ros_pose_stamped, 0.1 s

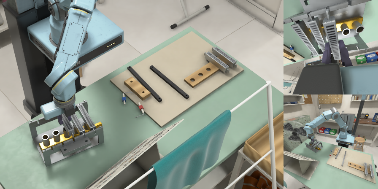R 531 -322 123, 0 0 -100, -21 -98 0, 19. Camera 1408 -803 1369, -48 45 -75, 66 75 3
pose: {position: {x: 0.5308, y: -0.3220, z: 0.1226}, orientation: {x: -0.995, y: 0.104, z: -0.001, w: 0.002}}
gripper: {position: 0.0189}

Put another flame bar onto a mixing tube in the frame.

pose: {position: {x: 0.5308, y: -0.3220, z: 0.1161}, orientation: {x: -0.994, y: 0.106, z: 0.000, w: 0.002}}
gripper: {position: 0.0000}
